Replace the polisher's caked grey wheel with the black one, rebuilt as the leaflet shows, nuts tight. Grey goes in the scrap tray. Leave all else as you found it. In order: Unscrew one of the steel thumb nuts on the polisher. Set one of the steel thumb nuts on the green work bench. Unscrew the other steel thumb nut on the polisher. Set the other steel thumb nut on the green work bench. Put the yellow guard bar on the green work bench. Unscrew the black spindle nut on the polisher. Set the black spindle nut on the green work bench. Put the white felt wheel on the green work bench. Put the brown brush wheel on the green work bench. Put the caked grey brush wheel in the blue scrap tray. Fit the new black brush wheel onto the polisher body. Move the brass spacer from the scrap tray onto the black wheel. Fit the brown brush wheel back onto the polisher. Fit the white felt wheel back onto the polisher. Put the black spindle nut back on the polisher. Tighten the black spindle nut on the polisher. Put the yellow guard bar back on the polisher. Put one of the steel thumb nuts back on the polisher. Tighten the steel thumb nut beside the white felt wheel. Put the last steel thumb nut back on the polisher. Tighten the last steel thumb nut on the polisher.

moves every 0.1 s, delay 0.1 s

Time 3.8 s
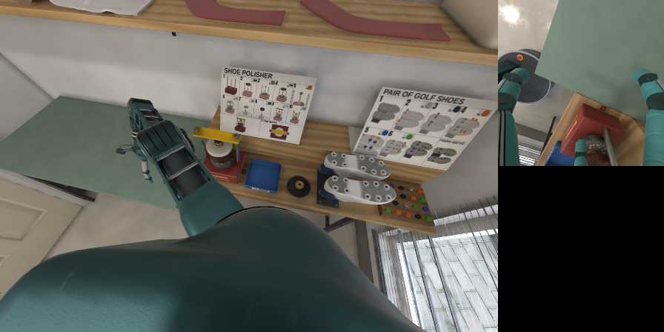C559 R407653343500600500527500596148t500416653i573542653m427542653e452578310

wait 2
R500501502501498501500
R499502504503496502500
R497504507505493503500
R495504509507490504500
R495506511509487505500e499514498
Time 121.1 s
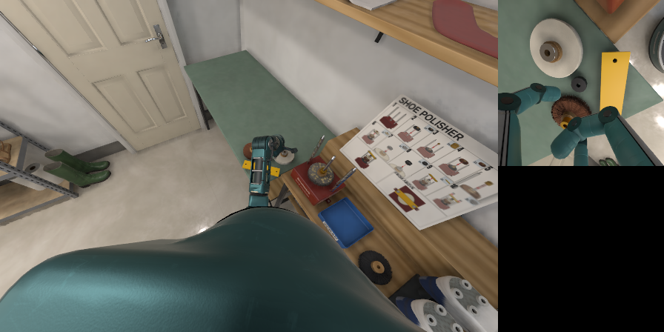C559 R532673368507596529422523442049t500462646i481489599m467519653e508641278

R521491475507517500500
R520490475507518500500
R520490475507518500500
R519490475507517501500
R519490474507517501500
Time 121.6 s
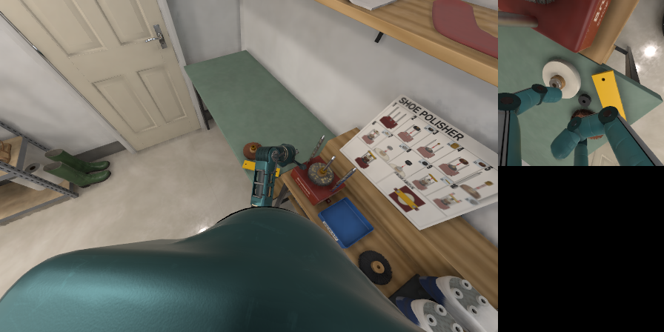C559 R543667355516591538408528473048t500463646i482489599m467519653e508645268

R519490474507517500500
R520491474507517500500
R520492475507518501500
R521493475507518501500
R523494477507517500500
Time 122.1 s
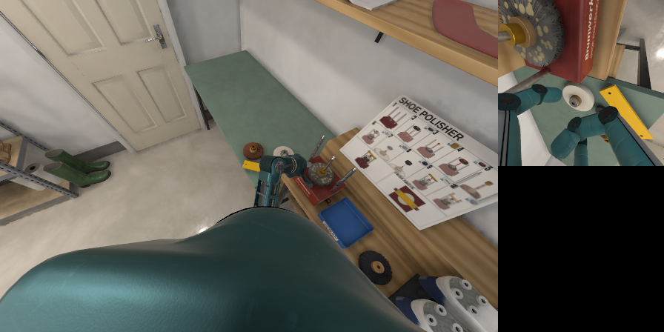C559 R553663343526586543404527503048t500463646i482489599m467519653e508646261

R525496479507517500500
R528500483507518501500
R529505488507517501500
R529510497507517500500
R528512503507516500500
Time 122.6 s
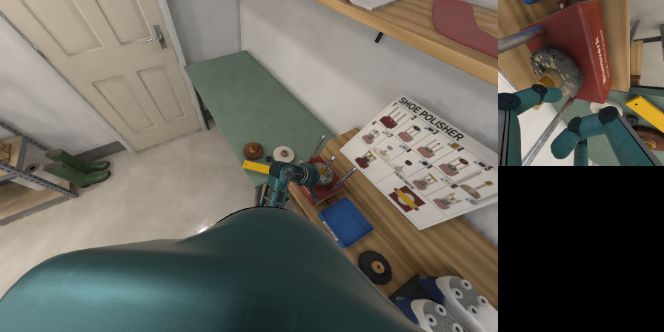C559 R567663334539581544410524536048t500463646i482489599m467519653e509647258

R525513507506513500500
R521513509504510500500
R519512509
R518512510501502500500
R517512509
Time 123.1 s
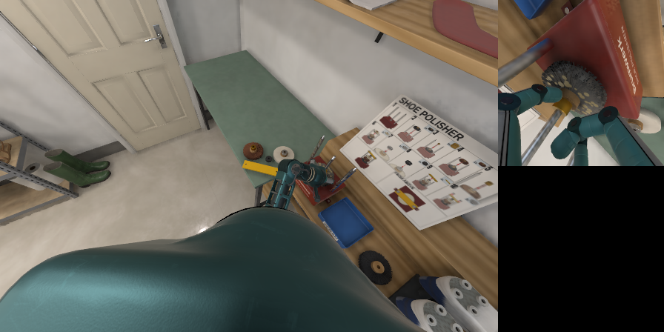C559 R579669338546578542418520553048t500463646i482489599m467519653e513646264

R515510508
R509506505
R503502502
Rt500501499
hold
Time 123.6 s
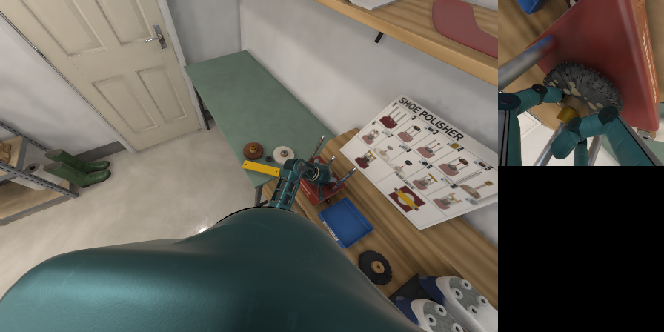C559 R584673341546578543418520553048t500463645i482489599m467519653e516644267

Rt500489502m510495500
Rt500506500
Rt500514498
Rm507496499
Rm510494498
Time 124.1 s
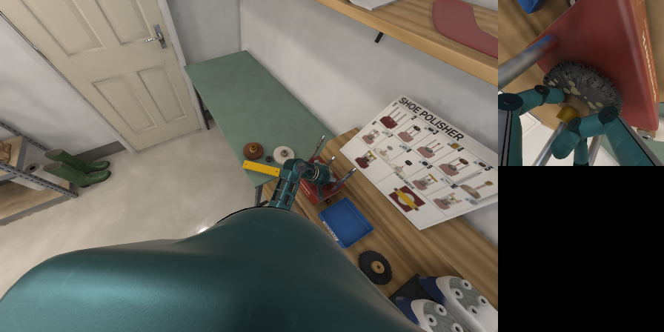C559 R584672341547577543418520553039t500470644i482489599m472516654e515644267

Rm513492496
Rm514492495
Rm515491494
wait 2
R500490499
R500478499
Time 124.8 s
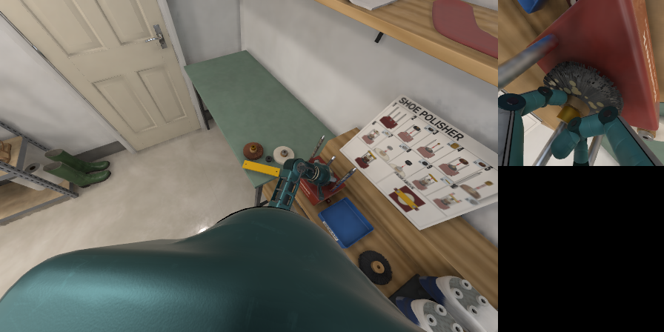C559 R584672341546578543418520553038t500470645i482489599m474515654e515644267

R501463500
R500456499
R500454499
R500454499
R500454499
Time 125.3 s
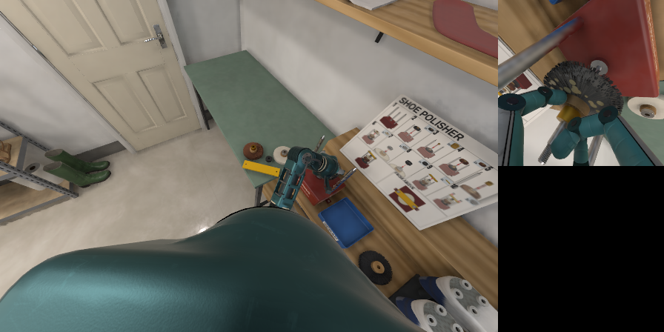C559 R584651341546578543418520553038t500470645i482489599m474515654e518642273

R500454499
R500455499
R500454499
R502452497500503500500
R505450493500505500500
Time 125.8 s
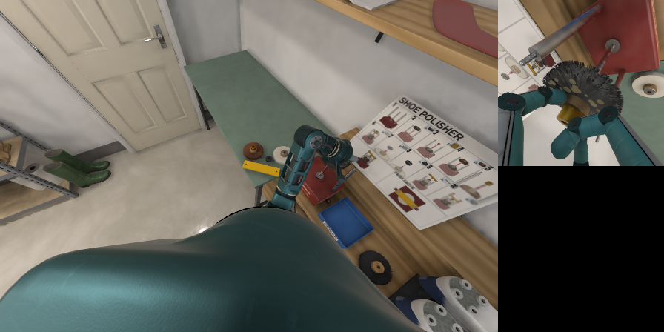C559 R584630340546578543418520553038t500470645i482489599m474515653e523637283

R511453484500507500500
R518461472500507500500
R523477460500508500500
R524493453500508500500
R522507450499508500500
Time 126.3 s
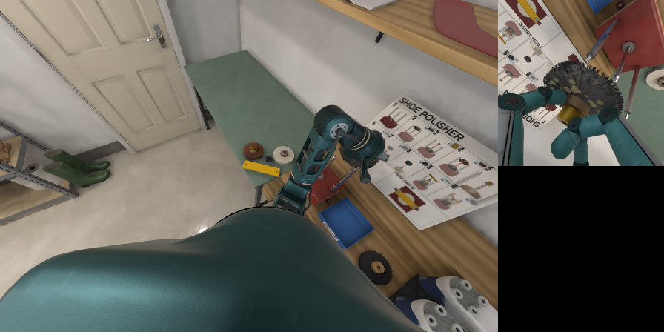C559 R594612324552578536426519564038t500470645i482489599m474515653e534629290

R518516451499508500500
R514525454500509499500
R511531456500509499500
R507538461500509500500
R506544468500509500500
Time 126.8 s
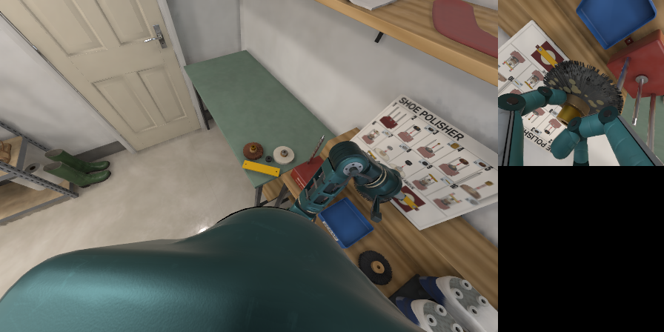C559 R601625301556578528437519575038t500470645i482489599m474515653e532639272

R506550477499510500500
R506553485499510500500
R507554491500510499500
R508554495500510499500
R509555497500510500500
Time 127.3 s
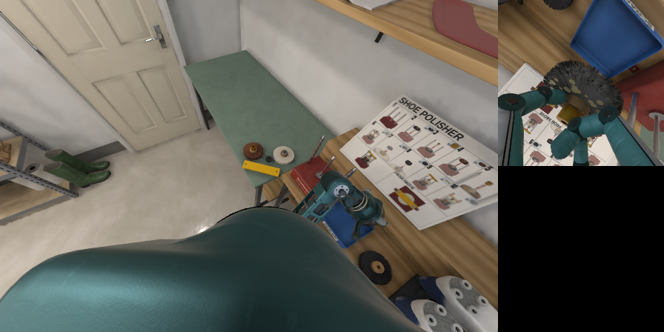C559 R605653293561578517451520585038t500470645i482489599m474515653e520645259

R510555499500511500500
R510553500500511500500
R510550501500510500500
R507540501500508500500
R504528500500506500500
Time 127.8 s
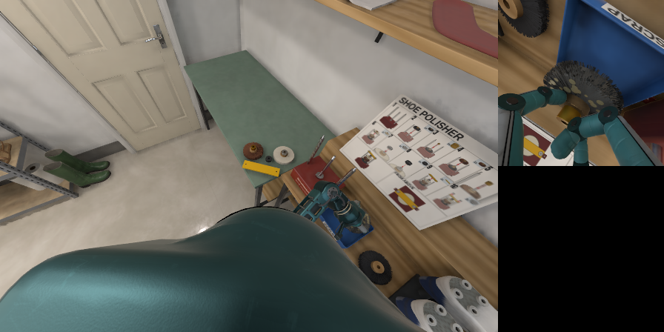C559 R610679292562578506466520592038t500470645i482489599m474515653e521645260

R501514500
hold
hold
hold
hold
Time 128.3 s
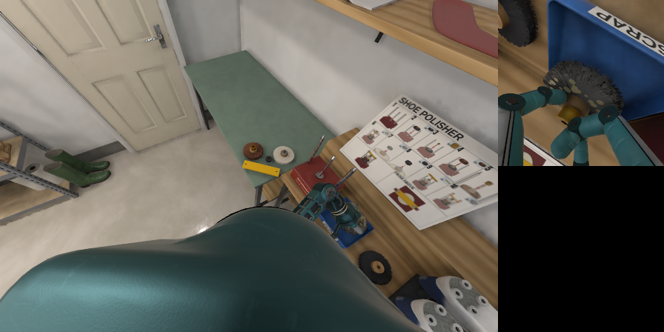C559 R611683292562578504469520593038t500470645i482489599m474515653e521645260

hold
hold
R500499501
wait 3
R499509500
R499518499
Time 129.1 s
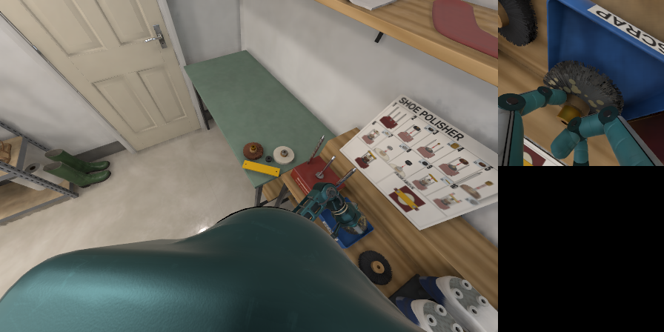C559 R611684292562578504469520593038t500470645i482489599m474515653e522645261

R499522499
R499520499
R499515500500501499500
R500510500
R500504500500500500500
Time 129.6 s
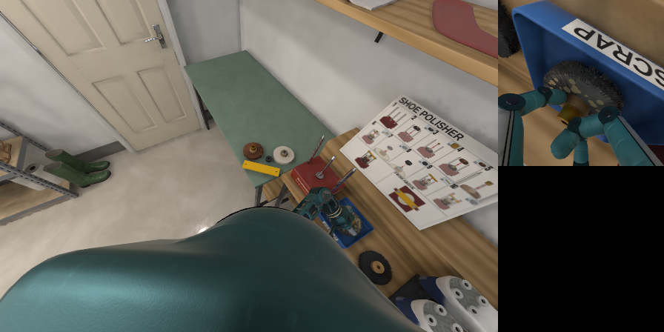C559 R610693292563578504470520593038t500470645i482489599m474515653e521645261

hold
hold
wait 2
Rt500490501m492505500
Rt500483502m492505499
R500500500t500484501m493504498
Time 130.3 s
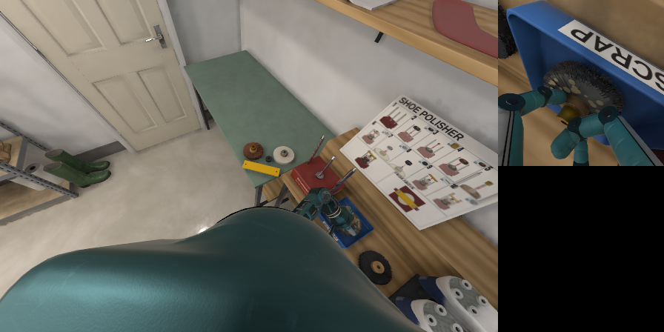C559 R610694292563578504469520593042t500465646i482489599m472516653e522645261

Rt500494501m493504499
Rt500504500m497502500
Rt500507500m499500500
Rt500506499m501499500
Rt500504499
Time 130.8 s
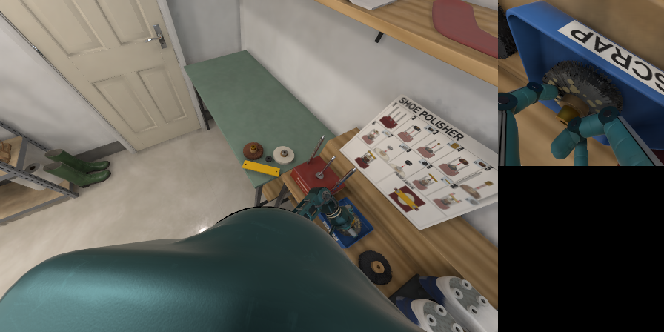C559 R610694292563578504469520593052t500459647i482489599m465520652e522645261

Rt500503499
hold
hold
R500486500
R500471500
R501457498500502500500
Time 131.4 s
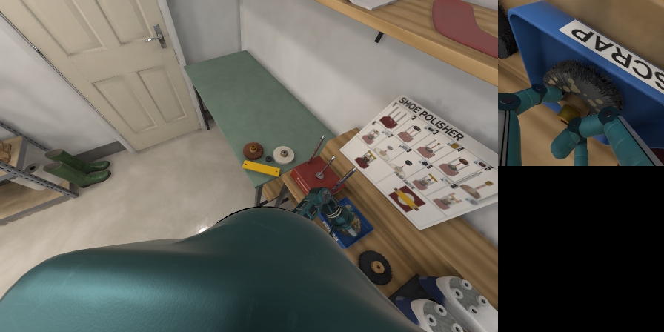C559 R610690292563578504469520593048t500463645i482489599m466520652e521645260

R502453493500503500500
R505455483500504500500
R508463471500504500500
R512475460500504500500
R515486454500504500500
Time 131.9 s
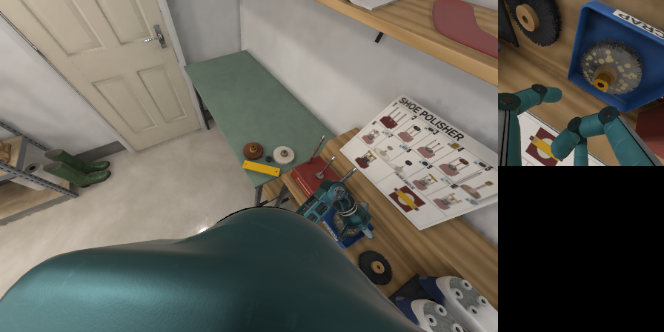C559 R613669283563578501474520595048t500463645i481489599m466520652e523645258

R518494451500504500500
R520497451499503499500
R521502452499503499500
R521508456
R518520463500502500500
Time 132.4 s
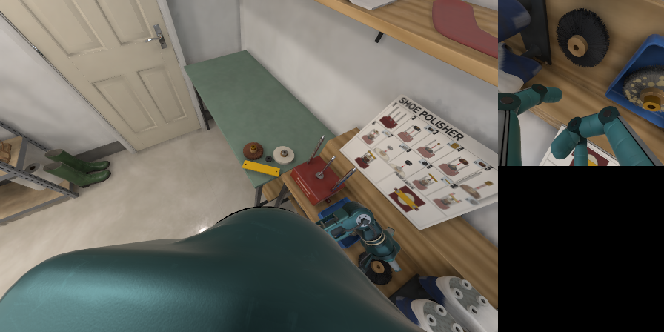C559 R622667261563578497479520596048t500463645i482489599m466520652e525645253

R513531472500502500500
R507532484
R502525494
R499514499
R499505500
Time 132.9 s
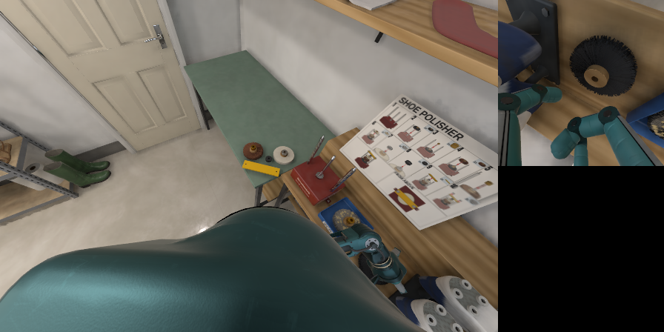C559 R628680248562578496481520596048t500463645i482489599m466520652e525645250

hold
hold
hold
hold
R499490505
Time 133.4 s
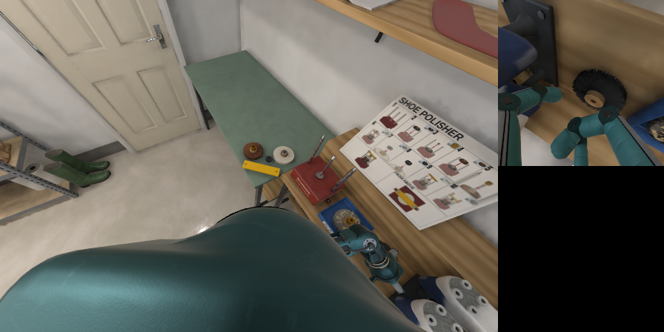C559 R627680248562578496481520596048t500463645i482489599m466520652e525646250

R500482510500499500500
R510483519500497499500
R520491524500496500500
R523501521500496500500
R519509513500497500500
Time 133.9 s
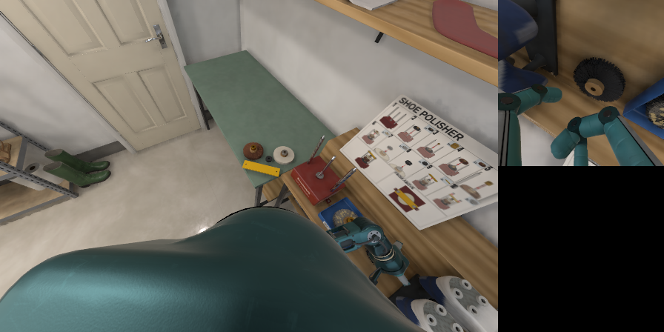C559 R631675255563578498479520596048t500463645i482489599m466520652e530644253

R510514505500498500500
R502514501
R499509499
R499504500
hold
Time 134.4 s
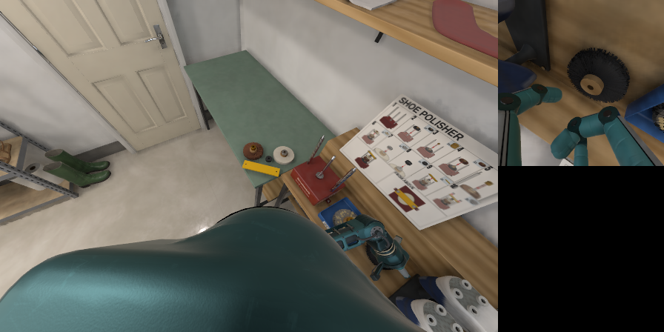C559 R636680258563578500475520595048t500463645i482489599m466520652e533643254

hold
R502510503500499500500
R504520505500498500500
R504527505
R503527504500499500500
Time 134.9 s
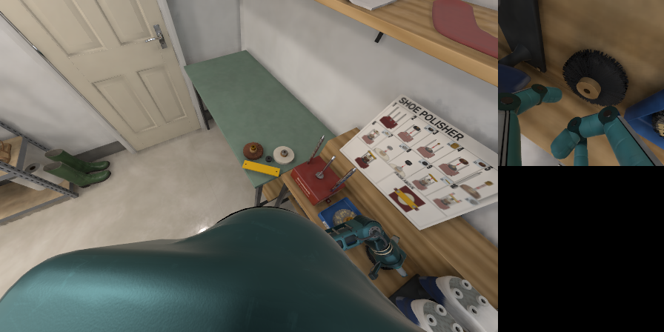C559 R637686260563578501474520594048t500463645i482489599m466520652e534642255

R502524503
R501519501
R500511500
hold
R499501500t500501499
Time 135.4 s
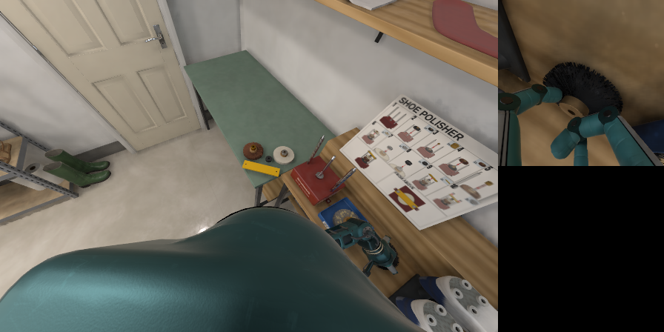C559 R638695261563578501473520594048t500463645i482489599m466520652e536642255

hold
Rt500489502m509495500
Rt500507500m509495501
Rt500515498m509495500
Rt500517497m508496500
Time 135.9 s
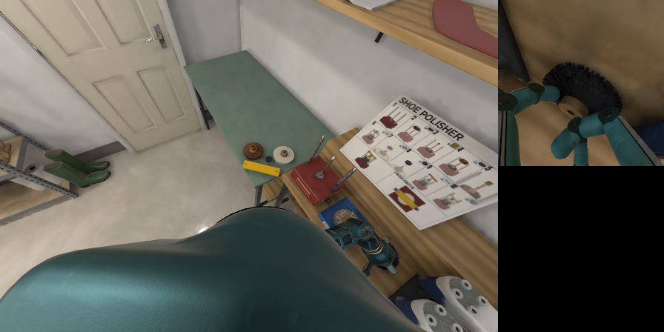C559 R638695261563578501473520594045t500463646i482489599m471516653e536642255

Rm511494498
Rm512493497
Rm514492495
Rm515491494
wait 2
R499486500
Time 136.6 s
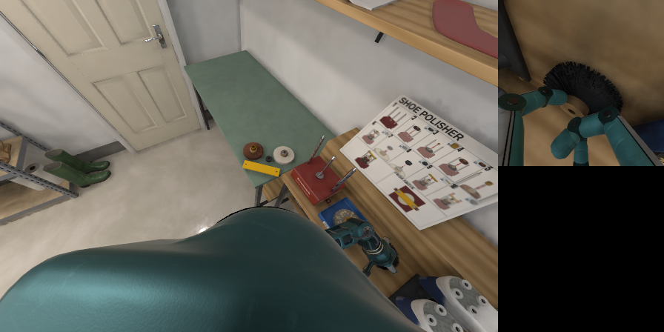C559 R638695261563578501473520594038t500471645i482489599m473516654e536642255

R498470502
R495454507501499500500
R490449512500498500500
R486447518500497500500
R484450522500497500500
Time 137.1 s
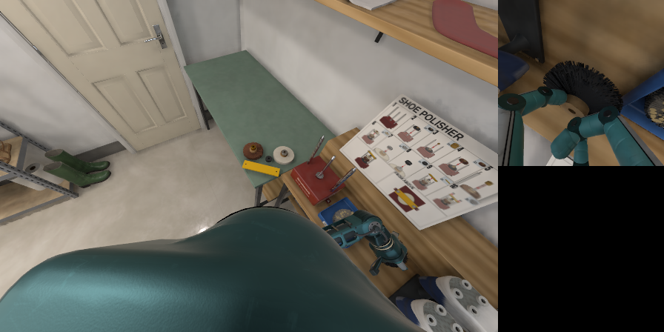C559 R634674265563578503471520594038t500470645i482489599m474515654e532643256

R482453525500497500500
R481454527500496500500
R480455529500495500500
R479456530500495500500
R478458531500494500500
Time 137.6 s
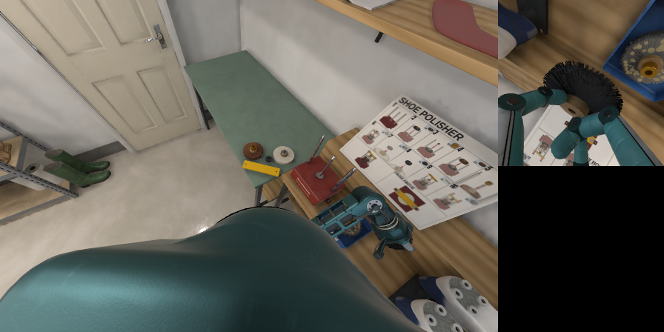C559 R624650279562578507464520591038t500470645i482489599m474515654e532642261

R477459532500494500500
R477460534500493500500
R477461535500493500500
R477462536501492500500
R476463537501492500500
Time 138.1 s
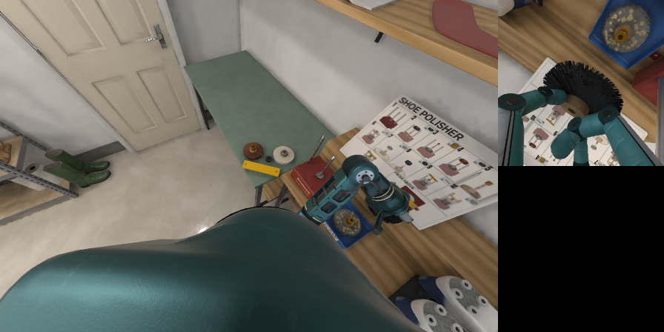C559 R611630297561578515453520586038t500470645i482489599m474515654e535637273

R475465537500491500500
R475467538500490500500
R475470540500490500500
R474473541500489500500
R472479543500489500500
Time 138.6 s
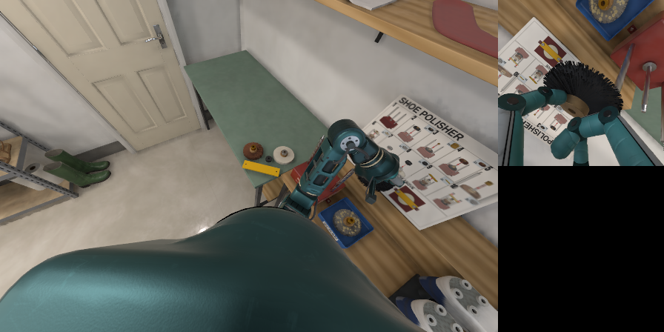C559 R598614317558578525439520577038t500470645i482489599m474515654e535629288

R472486544500488500500
R473501544500487500500
R476516540501487501500
R483533529501487501500
R490542517501487500500
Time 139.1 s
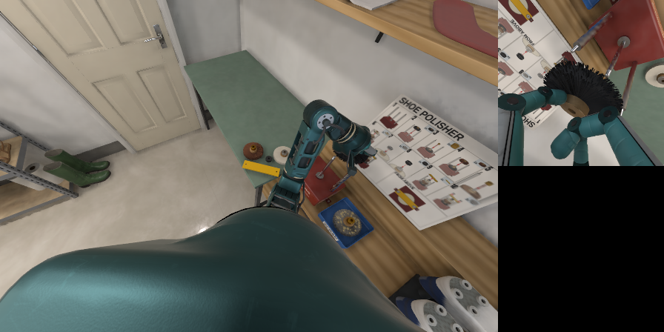C559 R586617338550578537424520562038t500470645i482489599m474515654e527629292

R495540507501490500500
R498529502501493500500
R500515500
hold
R500501500
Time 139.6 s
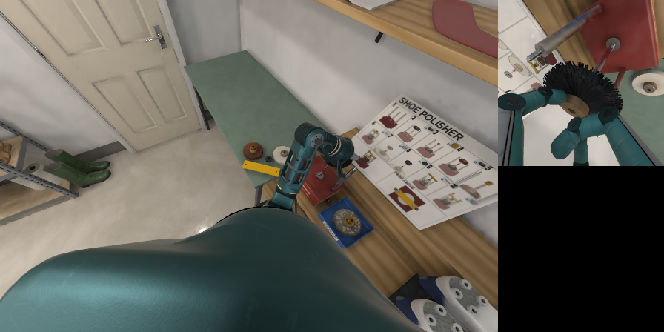C559 R584630340546578543418519553038t500470645i482489599m474515654e523636284

hold
hold
R500503500499500500500
R499508501
R499511501
